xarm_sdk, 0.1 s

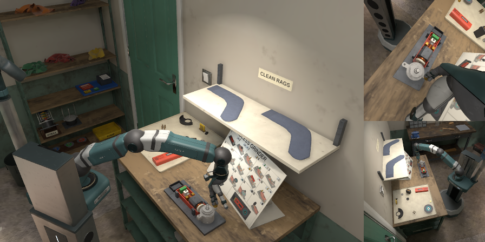R 191 -641 123, -39 -45 -80, 52 61 -60, 96, tips 15 -12 123, 21 105 125, 4 103 125. Base. Camera -700 -923 1139, 75 38 -54, 44 -90 -2
arm.set_servo_cartesian([191.4, -641.2, 122.9, -143.4, -0.6, 139.4])
arm.set_gripper_position(850)
arm.move_thumb(15.0, -11.9, 123.0)
arm.move_index(20.9, 104.6, 124.6)
arm.move_middle(3.7, 103.2, 125.3)
base.move(0.0, 0.0, 0.0)

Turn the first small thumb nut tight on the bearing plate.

arm.set_servo_cartesian([178.3, -623.3, 117.9, -142.9, -0.4, 108.9])
arm.move_thumb(14.9, -11.8, 123.3)
arm.move_index(21.6, 106.4, 124.4)
arm.move_middle(4.0, 108.5, 125.1)
